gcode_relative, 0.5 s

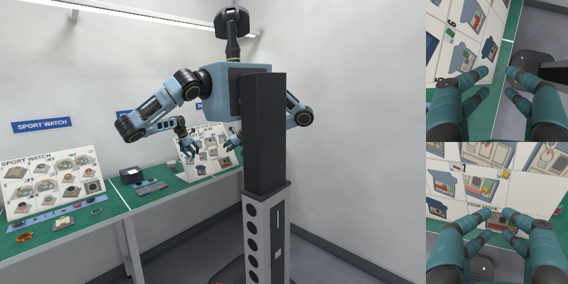R 348 -202 156, 73 15 -67, 19 -98 -1, 14, tips 19 -15 131, 19 15 131, -19 15 131, -19 -15 131. L 357 68 182, 9 -40 -91, -98 -20 -1, 23, tips 19 20 131, 19 -20 131, -19 -19 131, -19 20 131. Base. Camera -595 654 506, 77 -60 -23, -63 -77 -8

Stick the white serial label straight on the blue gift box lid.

T2 G91 G1 X47.0 Y84.2 Z-19.5 A10.4 B-17.2 C-0.1 S23.2
